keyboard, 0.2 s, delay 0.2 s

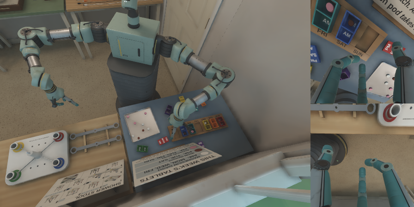R -533 860 444, 0 100 0, -98 0 21, 62, tips 0 -85 146, 13 8 147, -14 8 147. L 189 888 311, 0 100 0, -20 0 -98, 61, tips 0 85 146, 13 -8 146, -13 -8 146. Base. Camera 959, 7 88 47, 100 -7 0

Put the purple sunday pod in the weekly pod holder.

R> x1 L> a3 w12 e22
